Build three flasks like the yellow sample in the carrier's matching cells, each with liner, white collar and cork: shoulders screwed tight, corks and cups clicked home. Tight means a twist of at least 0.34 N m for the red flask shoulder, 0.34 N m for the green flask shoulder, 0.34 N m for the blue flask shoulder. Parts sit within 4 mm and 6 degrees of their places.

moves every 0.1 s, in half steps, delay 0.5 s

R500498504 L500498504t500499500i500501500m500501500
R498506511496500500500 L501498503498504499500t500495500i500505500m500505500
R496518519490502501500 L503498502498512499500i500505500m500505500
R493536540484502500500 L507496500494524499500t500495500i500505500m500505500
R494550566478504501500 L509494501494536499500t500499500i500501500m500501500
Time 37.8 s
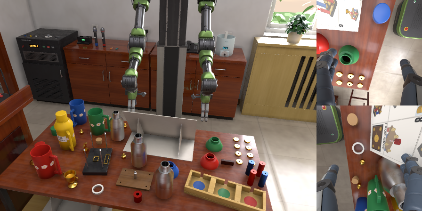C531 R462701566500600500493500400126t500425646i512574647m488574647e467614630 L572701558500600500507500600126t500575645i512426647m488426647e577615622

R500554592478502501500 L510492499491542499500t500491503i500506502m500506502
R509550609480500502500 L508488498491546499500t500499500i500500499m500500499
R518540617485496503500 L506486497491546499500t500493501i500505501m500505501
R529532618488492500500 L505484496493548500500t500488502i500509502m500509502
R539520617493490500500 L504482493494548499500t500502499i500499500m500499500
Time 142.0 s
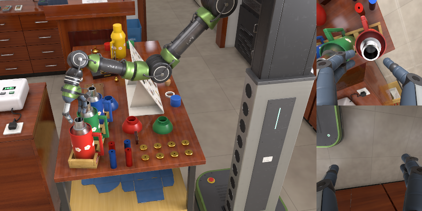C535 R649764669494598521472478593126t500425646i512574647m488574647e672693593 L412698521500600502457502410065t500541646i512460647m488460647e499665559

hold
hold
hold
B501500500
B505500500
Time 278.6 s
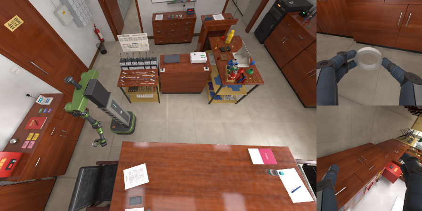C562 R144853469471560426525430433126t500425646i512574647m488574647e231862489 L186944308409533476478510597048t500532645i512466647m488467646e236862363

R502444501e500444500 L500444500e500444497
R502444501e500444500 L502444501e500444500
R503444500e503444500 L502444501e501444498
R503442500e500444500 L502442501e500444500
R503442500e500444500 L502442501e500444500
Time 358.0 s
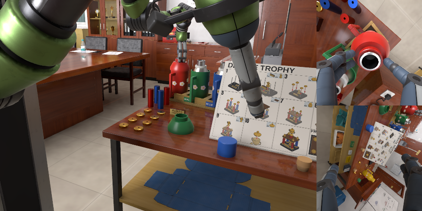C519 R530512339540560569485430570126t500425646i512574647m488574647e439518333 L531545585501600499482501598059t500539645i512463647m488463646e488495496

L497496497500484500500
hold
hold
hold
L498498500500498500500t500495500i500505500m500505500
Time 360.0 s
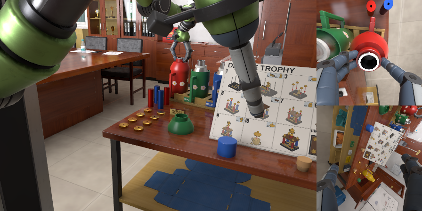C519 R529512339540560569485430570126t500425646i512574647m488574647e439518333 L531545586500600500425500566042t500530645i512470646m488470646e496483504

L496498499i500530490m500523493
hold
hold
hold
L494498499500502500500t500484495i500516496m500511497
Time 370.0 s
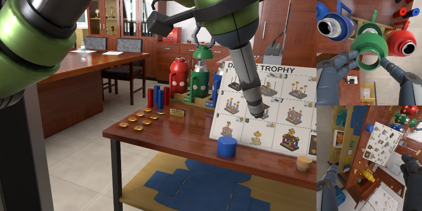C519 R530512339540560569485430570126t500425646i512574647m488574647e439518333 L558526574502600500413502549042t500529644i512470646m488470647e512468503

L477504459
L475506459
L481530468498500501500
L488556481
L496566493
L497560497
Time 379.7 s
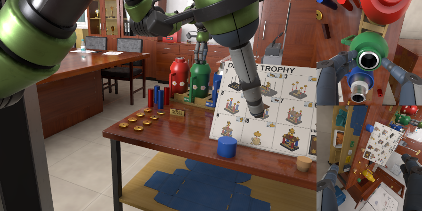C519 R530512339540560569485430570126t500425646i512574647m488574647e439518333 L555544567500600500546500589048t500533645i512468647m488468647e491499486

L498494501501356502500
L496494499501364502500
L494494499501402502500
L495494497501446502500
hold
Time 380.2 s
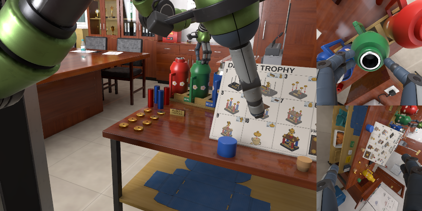C519 R530512339540560569485430570126t500425646i512574647m488574647e439518333 L555544566501600499463502593060t500540645i512463646m488463647e499494488

hold
L497496497
hold
Lt500495500i500505500m500505500
L496498499498498500500
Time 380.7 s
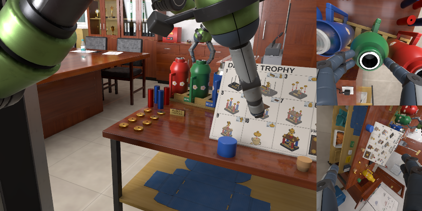C519 R530512339540560569485430570126t500425646i512574647m488574647e439518333 L555544567500600500410500544059t500539646i512463646m488463647e510478498

L496498499498496500500t500495500i500505500m500505500
L496496499500494500500t500495500i500505500m500505500
L497496497500492500500t500495500i500505500m500505500
Lt500499500i500505500m500505500
L499498498t500494498i500504499m500505499
Lt500480494i500513497m500514497
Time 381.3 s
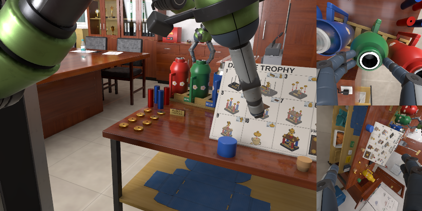C519 R530512339540560569485430570126t500425646i512574647m488574647e439518333 L555544566500600500410500543053t500536646i512466647m488466647e510477498

L499500498500522500500t500468488i500522493m500522493
L499500498500558498500t500466486i500525492m500525491
L497500497500590498500i500526492m500527491
L497498497500610500500t500468487
L497498497502618500500
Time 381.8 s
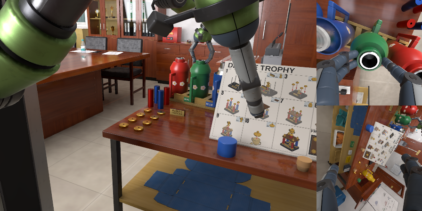C519 R530512339540560569485430570126t500425646i512574647m488574647e439518333 L555544566500600499408500540046t500533646i512470647m488470647e511475499

L499498498502620500500
L496498499502620499500
L496498499502620499500
L496500499502620499500
L498498500502620499500
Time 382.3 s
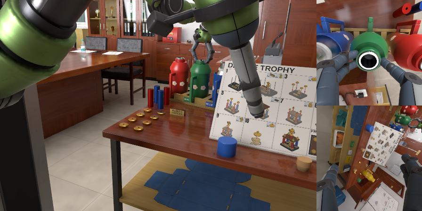C519 R529512339540560569485430570126t500425646i512574647m488574647e439518333 L555544567501600499430501572042t500530644i512470646m488470646e506485494

L498498500502598499500
L498498500502562499500
hold
hold
hold
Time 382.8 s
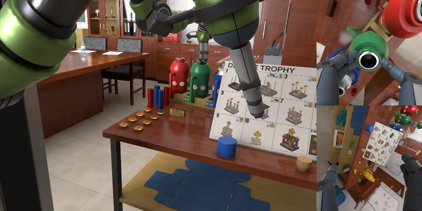C519 R530512339540560569485430570126t500425646i512574647m488574647e439518333 L555544566499600499508501600042t500530644i512470646m488470646e495497486

hold
Lt500476492i500521494m500521494
L498498500500498500500t500492498i500507499m500507499
L498498500500496500500t500501500i500499500m500499500
L499498498500488500500t500502500i500498500m500498500
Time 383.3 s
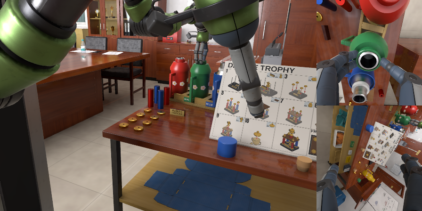C519 R530512339540560569485430570126t500425646i512574647m488574647e439518333 L555544566499600500549500587042t500530644i512470646m488470646e491500486

L497498497500452500500t500502500i500497500m500497500
L497498497500410500500t500503500i500496500m500496500
L497496497500376500500t500505500i500494500m500494500
L498496500502362500500t500506501
L498494500504358501500t500505501i500497500m500497500
L498494501504356501500t500502501
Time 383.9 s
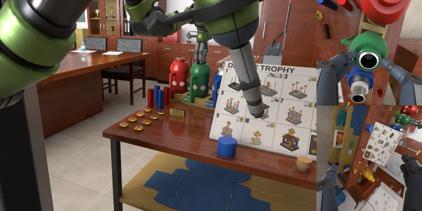C519 R529512339540560569485430570126t500425646i512574647m488574647e439518333 L555544567499600500546501589048t500533645i512468646m488468647e492499486

L498494501501356502500
L496494501501364502500t500499500
L494494499501402502500
L495494497501446502500
hold
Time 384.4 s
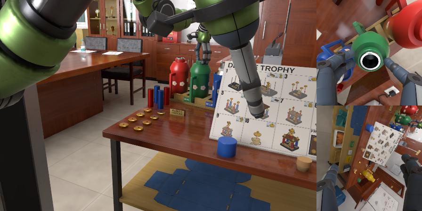C519 R530512339540560569485430570126t500425646i512574647m488574647e439518333 L555544566500600499463501593060t500540645i512463646m488463647e499494489

hold
hold
hold
L498498500500498498500t500495500i500505500m500505500
L496498499500496498500
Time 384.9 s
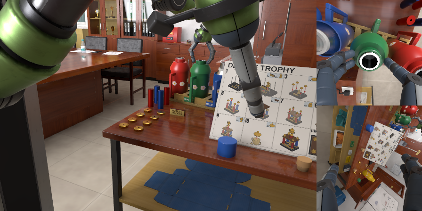C519 R530512339540560569485430570126t500425646i512574647m488574647e439518333 L555544567500600500410500544060t500539646i512463646m488463647e510477498

L496498499500494498500t500495500i500505500m500505500
L496498499500494500500t500495500i500505500m500505500
L497496497498494500500t500495500i500505500m500505500
L499496498498494500500t500499500i500505500m500505500
L499498498500498500500t500494499i500504499m500504499
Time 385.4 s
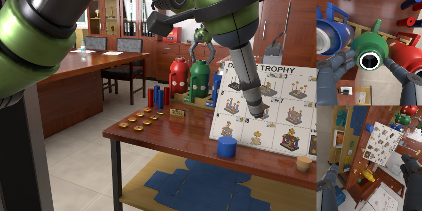C519 R530512339540560569485430570126t500425646i512574647m488574647e439518333 L555544566500600500410500543056t500537646i512464647m488465647e510476498

L498498500500508500500t500481495i500513497m500514497
L496500499500540500500t500469488i500522493m500522493
L497498497500574498500t500466486i500525492m500525492
L497498497500602498500i500526491m500527491
L497498497502616500500i500527491
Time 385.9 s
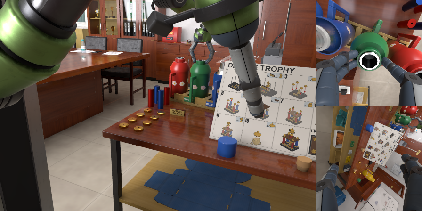C519 R530512339540560569485430570126t500425646i512574647m488574647e439518333 L555544567500600499408501539047t500534646i512470647m488470647e510475499

L497498497502620500500
L498498500502620500500
L498498500502618499500
L498498500502618499500
L496498499502618499500
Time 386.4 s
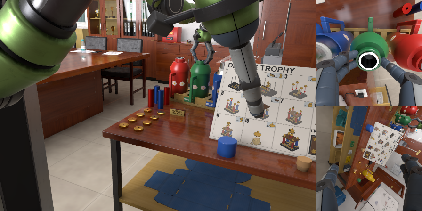C519 R530512339540560569485430570126t500425646i512574647m488574647e439518333 L555544567501600499431502572043t500530644i512470646m488470646e506483495

L496498499502614499500
L498498500502582499500
L498498500502546499500
hold
hold
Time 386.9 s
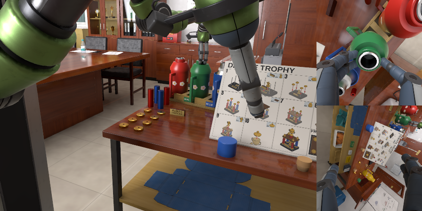C519 R529512339540560569485430570126t500425646i512574647m488574647e439518333 L555544567500600499507501600043t500530644i512470646m488470646e496496487

hold
hold
L498498500500498500500t500483496i500514497m500514497
L499498498500496500500t500499500i500501500m500501500
Lt500501500i500499500m500499500
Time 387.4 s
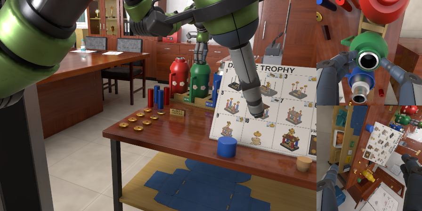C519 R529512339540560569485430570126t500425646i512574647m488574647e439518333 L555544567499600500549501587043t500530644i512470646m488470646e491500486

L497498497500488500500t500502500i500497500m500497500
L497498497500452500500t500503500i500496500m500496500
L497498497500410500500t500505500i500494500m500494500
L497496497500376500500t500506500
L498496500502362500500i500497500
L498494501502358500500t500502501
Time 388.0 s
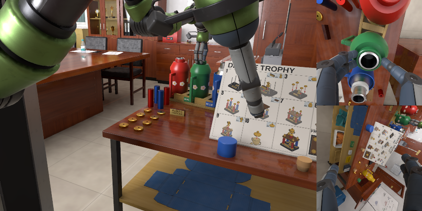C519 R529512339540560569485430570126t500425646i512574647m488574647e439518333 L555544567499600499548501588047t500533645i512468647m488469647e492499486

L498494501503356503500t500500501
L498494501501356502500
L496494499501364502500t500499500
L494494499501402502500
L494494499501446502500
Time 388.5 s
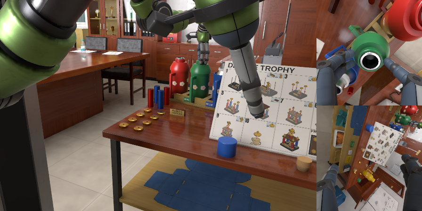C519 R530512339540560569485430570126t500425646i512574647m488574647e439518333 L555545566500600498482502598059t500539645i512463647m488463647e497496487

hold
hold
L497496497
hold
hold
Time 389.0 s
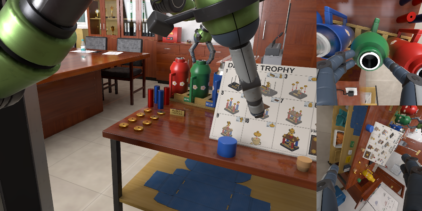C519 R530512339540560569485430570126t500425646i512574647m488574647e439518333 L555544567501600500412501547059t500539646i512463647m488463647e509479497

hold
L499498498500498500500t500495500i500505500m500505500
L499498498500496500500
L499498498500494500500t500495500i500505500m500505500
L499498498500494500500t500495500i500505500m500505500
L499496498500494498500t500499500i500505500m500505500
L499496498500494498500i500505500m500505500
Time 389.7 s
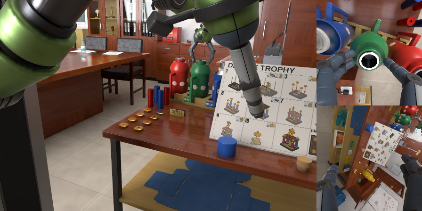C519 R530512339540560569485430570126t500425646i512574647m488574647e439518333 L555544567500600500410500544059t500538646i512463647m488463647e510476498

L497498497500498500500t500494498m500504499
L497498497500508500500t500480494i500512497m500512497
L496500499500540500500t500468488i500521493m500521493
L499500498500576500500t500466487i500525492m500525492
L499498498500602500500i500525492m500526492
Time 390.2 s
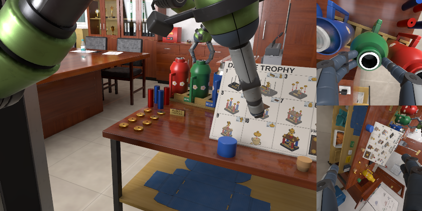C519 R530512339540560569485430570126t500425646i512574647m488574647e439518333 L555544567500600500409500540048t500533646i512469647m488469647e511475499

L497498497502614500500
L497498497502618500500
L498498500502620499500
L498498500502620499500
L498498500500620498500
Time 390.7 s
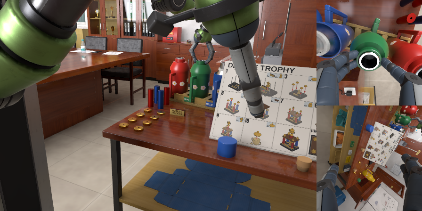C519 R530512339540560569485430570126t500425646i512574647m488574647e439518333 L555544567501600499416501554043t500531644i512471646m488471646e509480497

L496498499502620499500
L498498500502612499500
L498498500502582499500
hold
hold
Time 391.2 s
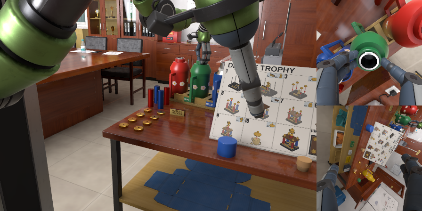C519 R530512339540560569485430570126t500425646i512574647m488574647e439518333 L556545567500600499482501598043t500531644i512471646m488471646e498494488

hold
hold
hold
Lt500483496i500514497m500513497
L498498500500498500500t500499500i500501500m500501500
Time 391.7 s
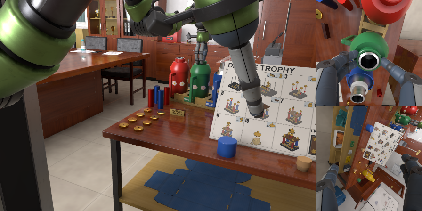C519 R529512339540560569485430570126t500425646i512574647m488574647e439518333 L556545567499600500548501588043t500531644i512471646m488471646e492499486

L499498498500496500500t500501500i500499500m500499500
L499498498500486500500t500502500i500497500m500497500
L497498497500450500500t500503500i500497500m500497500
L497498497500410500500t500505500i500494500m500494500
L496496499500378500500t500506501
L498496500502362500500
L498496500502358500500t500501501
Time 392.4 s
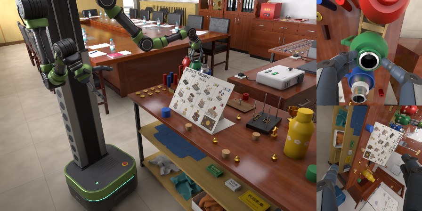C527 R433603518570560539523430567126t500425646i512574647m488574647e352610559 L571636701499600500586501551046t500532645i512469647m488469647e475591664

L499496502504356501500
L497496503502356501500
L497494503502364501500
L494494502502402501500
L494492500502446501500
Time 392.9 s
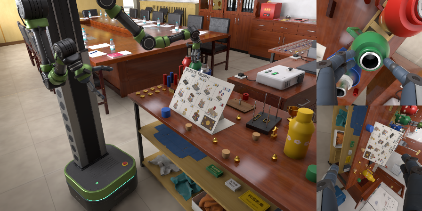C527 R433603518570560539523430567126t500425646i512574647m488574647e352610559 L571636701499600498544502590059t500539645i512463647m488463647e480587662

L494494500
hold
hold
hold
L498498501500498500500t500495500i500505500m500505500
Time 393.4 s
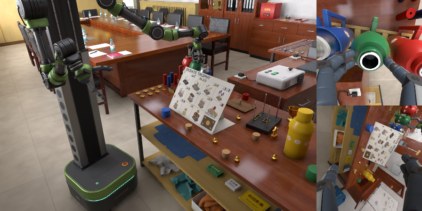C527 R433603518570560539523430567126t500425646i512574647m488574647e352610559 L571636701501600499452501588059t500538646i512463647m488463647e496570665

L498498501500496500500
L496498501500494500500t500495500i500505500m500505500
L496498499500494500500t500494500i500505500m500505500
L496496499500494500500i500505500m500505500
Lt500500499i500505500m500505500
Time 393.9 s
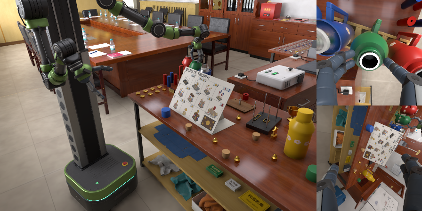C527 R433603518570560539523430567126t500425646i512574647m488574647e352610559 L571636701500600500445500583059t500538646i512463647m488463647e497568665

L498498499t500493498i500504499m500504499
L498500499500508500500t500480494i500513497m500513497
L498500499500538500500t500468488i500522493m500522493
L496500499499574498500t500466486i500525492m500525492
L496498499499602498500i500526492m500526492
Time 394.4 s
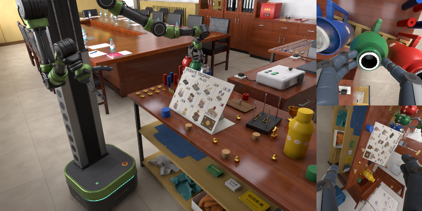C527 R433603518570560539523430567126t500425646i512574647m488574647e352610559 L571636701500600500442500581047t500532646i512469647m488469647e498566666

L496498499500616500500t500468487i500526491
L498498499502620499500
L498498501502620499500
L498498501501620498500
L496498501501620498500
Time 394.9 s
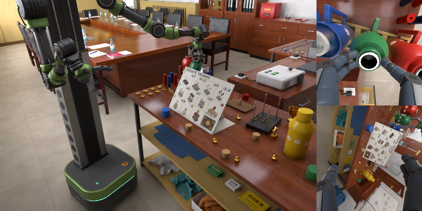C527 R433603518570560539523430567126t500425646i512574647m488574647e352610559 L571636701500600500455500589042t500530644i512470647m488470646e496571665

L496498501501620498500
L498498501501612498500
L498498501501582498500
hold
hold
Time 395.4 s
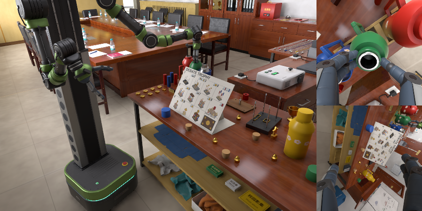C527 R433603518570560539523430567126t500425646i512574647m488574647e352610559 L571636701499600499535501594042t500530644i512470646m488470646e482586662

hold
hold
hold
L498498501500498500500t500483496i500514497m500514497
Lt500499500i500501500m500501500
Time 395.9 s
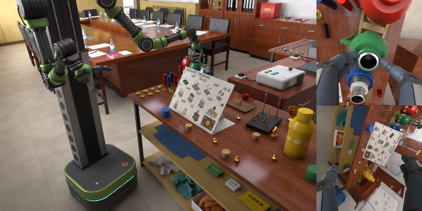C527 R433603518570560539523430567126t500425646i512574647m488574647e352610559 L571636701500600500586500551042t500530644i512470646m488470646e475591664

L498498499500496500500t500501500i500499500m500499500
L496498499500488500500t500502500i500497500m500497500
L496498499500450500500t500503500i500497500m500497500
L496498499500410500500t500505500i500494500m500494500
L498496499500376500500t500506500
L498494501502362499500t500506500
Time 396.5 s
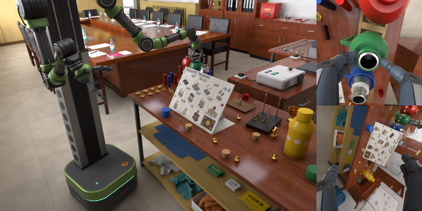C527 R433603518570560539523430567126t500425646i512574647m488574647e352610559 L571636701499600500586501550044t500531645i512470647m488470647e475591664

L498494501502358499500t500503501
L499494502502358501500t500500501
L499494502502358501500
L497494503502364501500t500499500
L494494502502400501500
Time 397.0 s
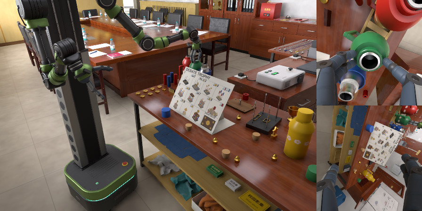C527 R433603518570560539523430567126t500425646i512574647m488574647e352610559 L571637701499600499560502580056t500537645i512464647m488464647e478589663

L494494502502444501500
hold
hold
hold
hold
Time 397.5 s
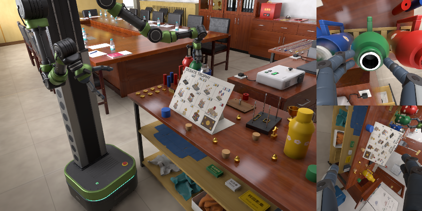C527 R433603518570560539523430567126t500425646i512574647m488574647e352610559 L571636701500600499466501594059t500539646i512462647m488463647e493574664

L496498499500498500500t500495500i500505500m500505500
hold
L495496497500496500500t500495500i500505500m500505500
L496496499500494500500t500495500i500505500m500505500
L496496499500494500500t500495500i500505500m500505500
